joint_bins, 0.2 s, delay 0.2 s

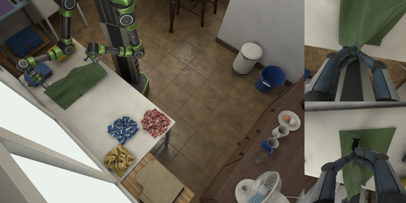R joints 22 21 93 56 -109 106, 574 -299 434, 6 20 -98, -28 -94 -21, 0, tips 0 -6 141, 12 7 144, -12 8 144. L joints -56 -13 130 29 -90 137, 215 -76 399, 0 1 -100, -28 -96 -1, 0, tips 0 8 146, 12 -4 148, -12 -3 147. Torso joints 707. Base. Camera 1007 776 1827, -38 -17 -91, -34 94 -3

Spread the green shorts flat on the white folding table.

121 132 131 128 129 138 0 128 128 128 128 128 128 128 128 128 131 126 132 129 125 127 0 128 128 128 128 128 128 128 128 128 128 128 128 128
